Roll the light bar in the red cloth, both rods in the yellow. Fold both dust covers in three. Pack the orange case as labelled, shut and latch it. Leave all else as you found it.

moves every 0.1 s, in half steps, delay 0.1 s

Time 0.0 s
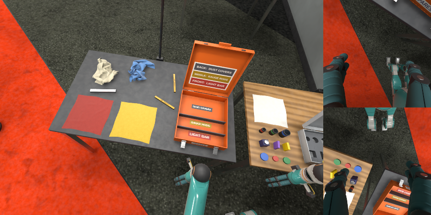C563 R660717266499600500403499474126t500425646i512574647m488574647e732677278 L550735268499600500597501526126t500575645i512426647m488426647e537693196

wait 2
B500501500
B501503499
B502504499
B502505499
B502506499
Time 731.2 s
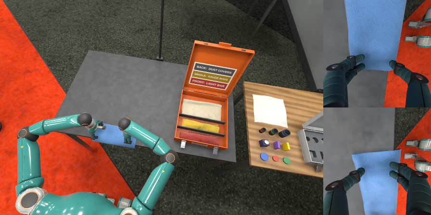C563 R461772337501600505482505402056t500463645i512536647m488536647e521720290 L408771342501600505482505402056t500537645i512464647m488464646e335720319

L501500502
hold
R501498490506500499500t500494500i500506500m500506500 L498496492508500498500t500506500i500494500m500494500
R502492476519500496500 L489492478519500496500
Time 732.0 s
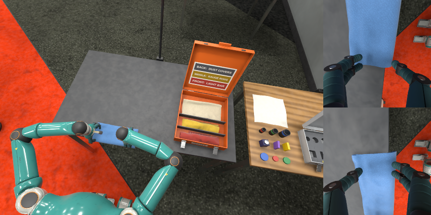C563 R462769330505597525482525405067t500457645i512541647m488541647e528717285 L405769336505597525482525405067t500542645i512458647m488459646e326717315

R500500469526500493500 L486502473528500497500
R500508472526500493500 L490510476526500496500
R498516478525500494500 L494518478526500496500
R499522482525500494500 L496522481526500496500
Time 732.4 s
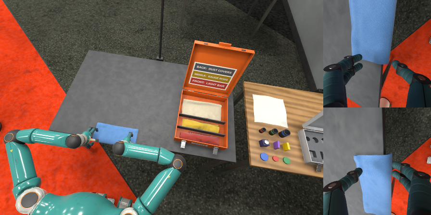C563 R462769323508589544484545412067t500457645i512541647m488542647e530718283 L403769331509589544483545412068t500543645i512458647m488458646e323718313

R499528487521500497500 L499526487520500498500
R498530492512500497500e500514504 L499530491511500498500
R498530497506500499500 L500530496506500499500e502546503
R499528498 L499530498504502500500e497600499
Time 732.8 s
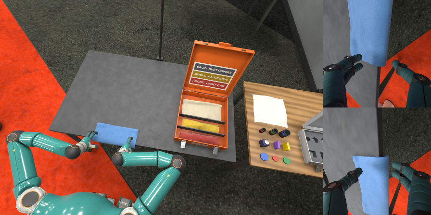C563 R462774321510583555485556418067t500457645i512541647m488542647e530721283 L402774329510583554484555418068t500543645i512458647m488458646e323721314

R499526498502500499500 L497528499503500501500e503626493
R500516500 L496518500e502586492
hold
hold
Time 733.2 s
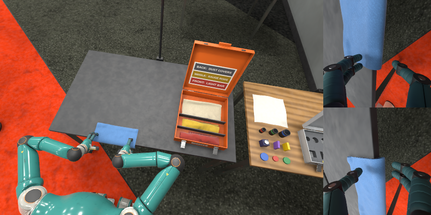C563 R461779321511582556485557419067t500457645i512541647m488542647e530724284 L402779329511582556485557419068t500543645i512458647m488458646e323741313

hold
hold
R500504504 L501504502
R501508506 L502510503
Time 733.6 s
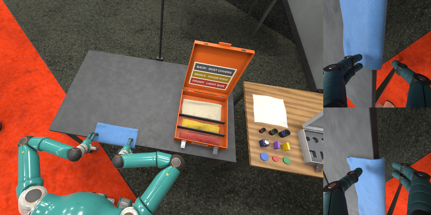C563 R461779321511582556485557419067t500457645i512541647m488542647e530724284 L402779329511582556484557420068t500543645i512458647m488458646e323742313

R500510504501500502500 L500512504
R500508504 L501510506502498499500
R503506510 L502508511
R504502514 L502504515500500500500
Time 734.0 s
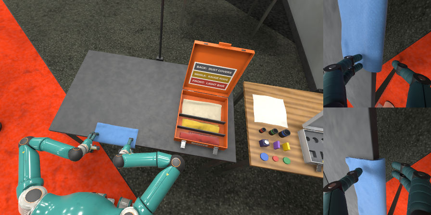C563 R462781322510582557485557420067t500457645i512541647m488542647e530725284 L402781330510582557485558420068t500543645i512458647m488458646e323743313

R503502517 L503502517
R503502517 L503500517
R503502517 L503502517
R503500517 L503502517
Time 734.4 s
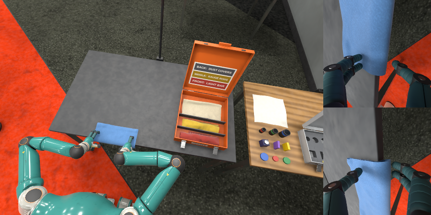C563 R462782326510582557485558420067t500457645i512541647m488542647e530725284 L403782333510582557485558420068t500543645i512458647m488458646e323743313

R503500517 L502500515
R502498515 L502498515
R504498514 L502496515
R504496514 L504496514
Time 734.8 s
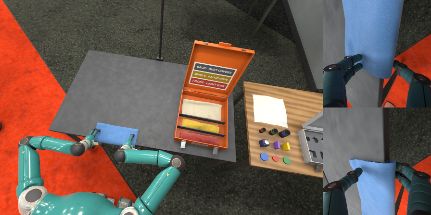C563 R463781329510582557485558420067t500457645i512542647m488542647e530725284 L404782337510582557485558420068t500543645i512458647m488458646e323743313

R501492509 L502492511
R500488504 L500488504
R499484503 L500486500
R501482502 L500486500
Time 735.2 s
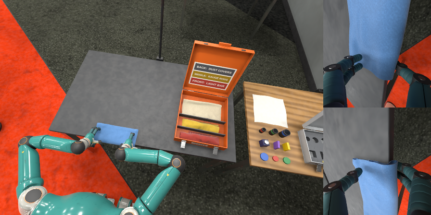C563 R463780331510582556485557420070t500457645i512545647m488545647e530724283 L404780339510582557485558420068t500543645i512458647m488458646e324742313

R501482502i500496499m500495499 L500484500
R501484502 L500484500
R499482503m500494499 L500484500
R499480503i500496500m500494500 L501484502
